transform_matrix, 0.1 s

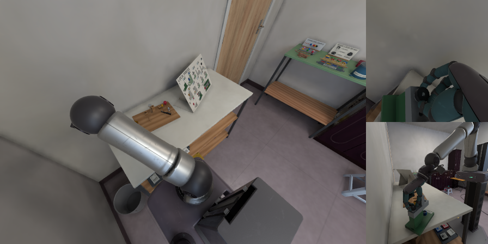R 707 189 122, 1 0 -100, 100 9 1, 8, tips 16 36 123, 25 69 126, 3 48 119, -10 41 57, -22 42 51. Base. Camera 0 109 805, 46 -39 -80, -65 -76 0
matrix: -0.085 0.996 0.005 0.707 0.996 0.085 0.002 0.189 0.002 0.006 -1.000 0.122; gripper: 0.008; thumb: 0.016 0.036 0.123; index: 0.025 0.069 0.126; middle: 0.003 0.048 0.119; ring: -0.010 0.041 0.057; little: -0.022 0.042 0.051
base: 0.000 0.000 0.000

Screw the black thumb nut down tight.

matrix: -0.081 0.997 0.004 0.706 0.997 0.081 0.000 0.182 0.000 0.004 -1.000 0.122; gripper: 0.000; thumb: 0.023 0.071 0.103; index: 0.020 0.038 0.113; middle: 0.006 0.051 0.121; ring: -0.010 0.042 0.056
base: 0.000 0.000 -0.001
